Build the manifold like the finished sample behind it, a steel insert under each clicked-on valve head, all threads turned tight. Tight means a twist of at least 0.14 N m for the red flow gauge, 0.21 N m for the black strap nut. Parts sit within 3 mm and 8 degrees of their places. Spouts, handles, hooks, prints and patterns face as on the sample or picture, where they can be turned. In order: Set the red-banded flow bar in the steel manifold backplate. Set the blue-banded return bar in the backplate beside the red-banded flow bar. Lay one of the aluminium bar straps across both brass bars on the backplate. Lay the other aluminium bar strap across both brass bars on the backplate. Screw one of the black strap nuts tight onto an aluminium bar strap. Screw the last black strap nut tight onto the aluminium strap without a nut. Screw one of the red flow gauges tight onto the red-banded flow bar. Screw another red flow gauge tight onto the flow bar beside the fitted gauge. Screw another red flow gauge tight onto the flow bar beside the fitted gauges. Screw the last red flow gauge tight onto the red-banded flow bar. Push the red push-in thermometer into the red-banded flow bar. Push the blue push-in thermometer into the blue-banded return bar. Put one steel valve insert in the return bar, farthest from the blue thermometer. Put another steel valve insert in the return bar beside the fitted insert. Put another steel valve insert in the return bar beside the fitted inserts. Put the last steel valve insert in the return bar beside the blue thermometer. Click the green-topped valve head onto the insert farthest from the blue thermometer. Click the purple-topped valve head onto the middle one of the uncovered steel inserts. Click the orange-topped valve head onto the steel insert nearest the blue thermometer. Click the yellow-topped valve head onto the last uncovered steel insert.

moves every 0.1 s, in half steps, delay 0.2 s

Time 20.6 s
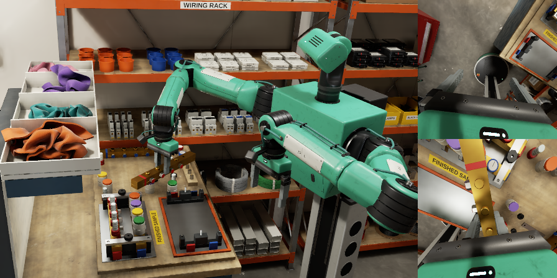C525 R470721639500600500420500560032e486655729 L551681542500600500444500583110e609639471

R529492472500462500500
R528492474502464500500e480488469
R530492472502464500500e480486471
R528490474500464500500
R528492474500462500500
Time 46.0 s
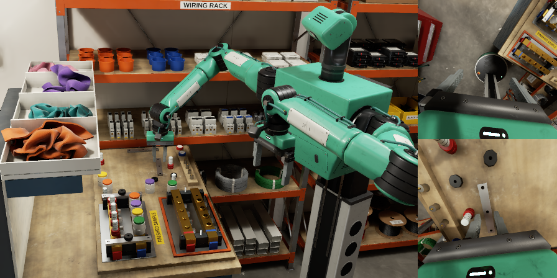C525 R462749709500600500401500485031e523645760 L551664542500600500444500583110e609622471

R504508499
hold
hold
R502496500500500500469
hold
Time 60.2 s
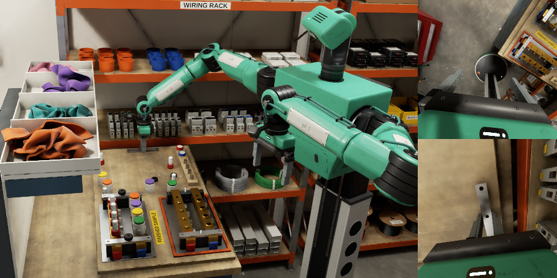C525 R440755747500600500477500597021e515645756 L551664542500600500444500583110e609622471

R510410487e545500523
R524424463e536500518
R536452435
R543474414
R549486406
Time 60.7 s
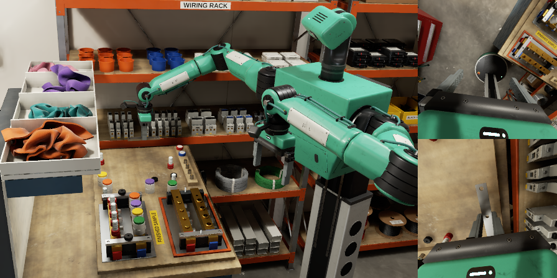C525 R442738743500600500477500597021e525645761 L551664542500600500444500583110e609622471

R551492401
R551492401e496502497
R551492403e490504497
R551492403e483506491
R551494403
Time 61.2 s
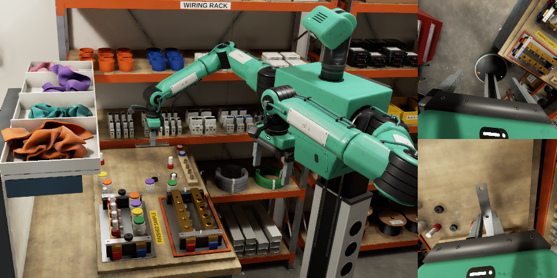C525 R454734718500600501477499597021e528643762 L551664542500600500444500583110e609622471

R551494405
R551492403498502500500
R551492403
R551492403
R553492403
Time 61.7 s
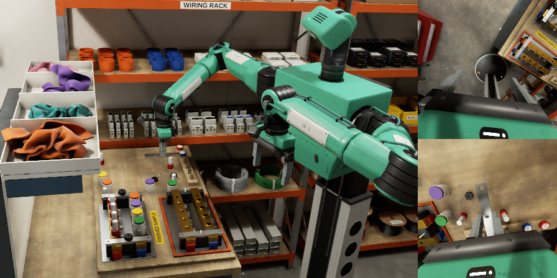C525 R467733692500600500477500597021e522644759 L551664542500600500444500583110e609622471

R551492403
R551492405
R551492405
R551494405e417506431
R548494408
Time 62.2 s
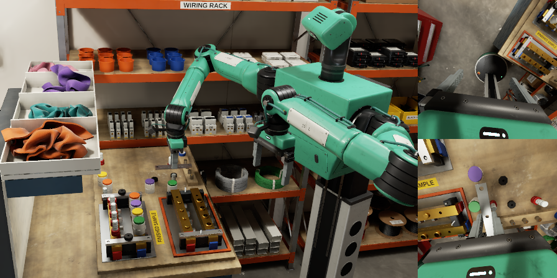C525 R481731664499600500478500597021e502645746 L551664542500600500444500583110e609622471

R543494417
R533506442
R519518470
R510514489
hold
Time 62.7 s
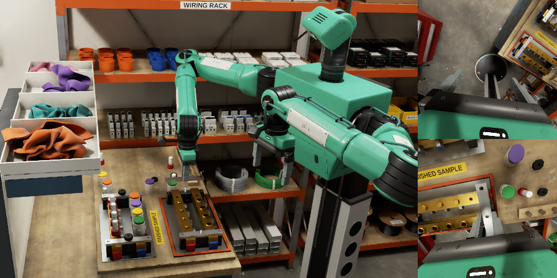C525 R491732643499600500477500597021e487647731 L551664542500600500444500583110e609622471

hold
hold
hold
hold
hold
hold
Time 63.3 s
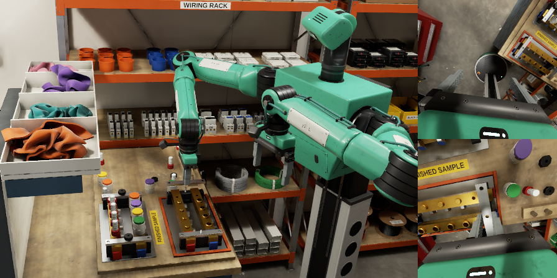C525 R492734642499600500478500597021e486648730 L551664542500600500444500583110e609622471

hold
R502498502
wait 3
R502508500
R502516500
R504520501
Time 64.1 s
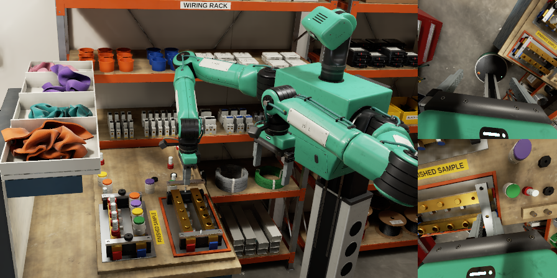C525 R492734643499600500478500597021e486648730 L551664542500600500444500583110e609622471

R502516500
R502512500
R502508500
R502504500
hold
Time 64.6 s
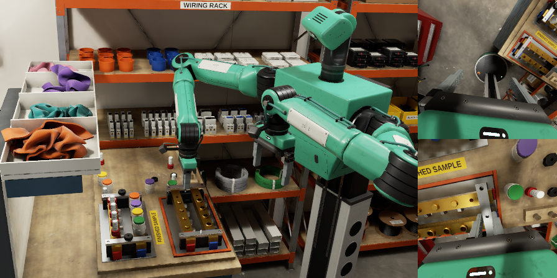C525 R492739643500600500478500597021e486649729 L551664542500600500444500583110e609622471

hold
R502506498
R502512498
R502516500
R504514501
R504508501
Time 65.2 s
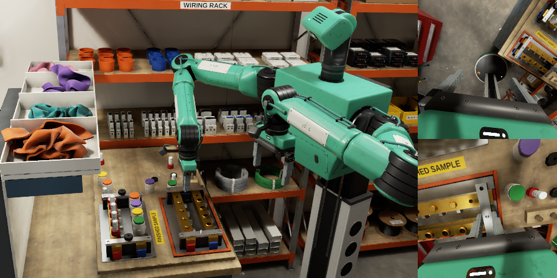C525 R491741643499600500478500597021e485650728 L551664542500600500444500583110e609622471

hold
hold
R502502500500500500511
hold
hold
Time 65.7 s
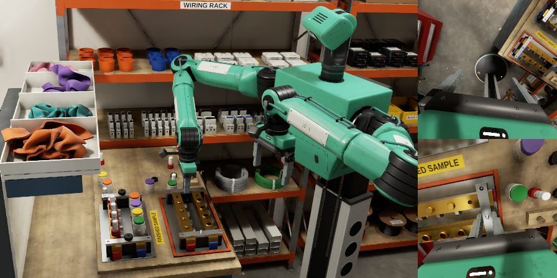C525 R492743643500600500477500597027e485651728 L551664542500600500444500583110e609622471

hold
R502486500e498492498
R502468500e501484504
R497452508500500500510
R487446520500502500500
